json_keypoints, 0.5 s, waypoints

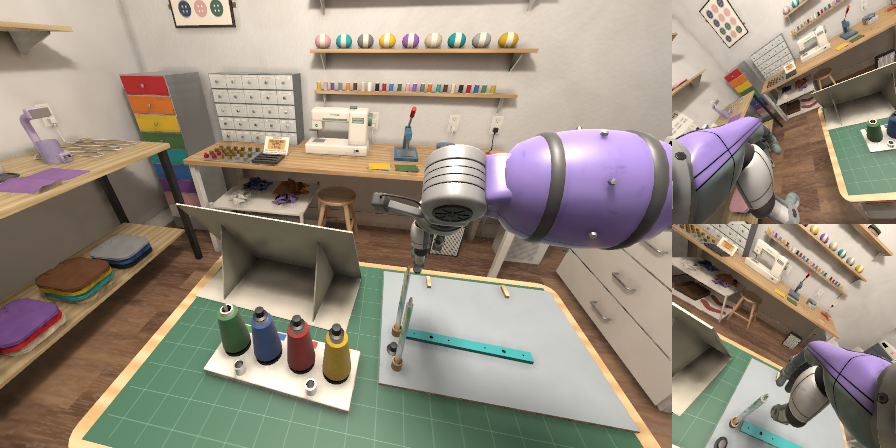R 519 -242 237, 0 0 -100, 86 -50 0, 26, tips 15 26 125, 24 67 125, 6 67 125, -10 40 66. L 402 418 441, 0 0 -100, -100 0 0, 40, tips 15 -9 116, 15 -84 116, 7 -43 74, -10 -40 66. Base. Camera 173 -17 559, 83 -16 -54, -19 -98 0
{"right": {"points": [519.0, -242.4, 356.8, 499.3, -230.9, 236.8, 538.7, -253.8, 236.8], "thumb": [14.8, 26.5, 124.7], "index": [23.9, 67.1, 125.3], "middle": [6.1, 67.1, 125.1], "ring": [-9.8, 40.2, 65.5]}, "left": {"points": [401.6, 418.4, 561.0, 371.8, 418.0, 441.0, 431.4, 418.1, 441.0], "thumb": [14.9, -9.4, 115.6], "index": [15.0, -84.5, 116.2], "middle": [6.6, -43.4, 74.2], "ring": [-10.3, -40.0, 65.9]}, "base": [0.0, 0.0, 0.000]}

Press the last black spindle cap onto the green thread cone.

{"right": {"points": [524.2, -233.3, 334.9, 504.6, -221.9, 214.9, 544.0, -244.8, 214.9], "thumb": [14.8, 26.3, 124.7], "index": [23.9, 67.0, 125.3], "middle": [6.1, 66.3, 125.1], "ring": [-9.8, 40.4, 65.4]}, "left": {"points": [401.3, 418.1, 561.3, 371.7, 417.7, 441.3, 431.0, 417.8, 441.3], "thumb": [15.2, -9.2, 115.0], "index": [15.0, -84.6, 116.3], "middle": [6.6, -43.4, 74.3], "ring": [-10.3, -39.9, 65.4]}}
